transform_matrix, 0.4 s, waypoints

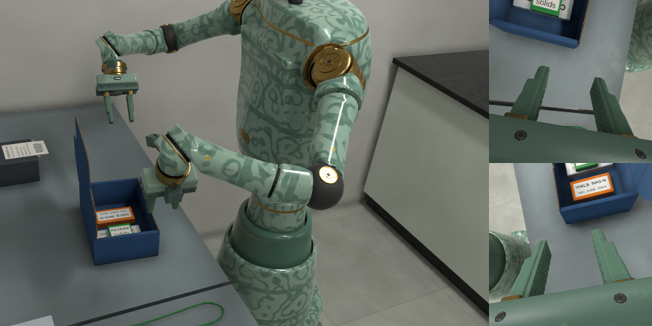R 470 -134 207, 3 68 -73, 100 -4 0, 45. L 478 268 201, -1 -38 -92, -100 3 0, 46. Base. Camera 810 1219 945, -41 -75 -52, -90 41 12
right matrix: 0.031 0.999 0.029 0.470 0.733 -0.042 0.679 -0.134 0.679 0.000 -0.734 0.207; gripper: 0.045
left matrix: -0.025 -1.000 -0.014 0.478 -0.924 0.029 -0.380 0.268 0.381 0.004 -0.925 0.201; gripper: 0.046
base: 0.000 0.000 0.000

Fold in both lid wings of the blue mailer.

right matrix: 0.032 0.999 0.044 0.583 0.735 -0.053 0.676 -0.111 0.677 0.011 -0.736 0.201
left matrix: -0.045 -0.999 0.000 0.596 -0.926 0.041 -0.376 0.258 0.376 -0.017 -0.927 0.229
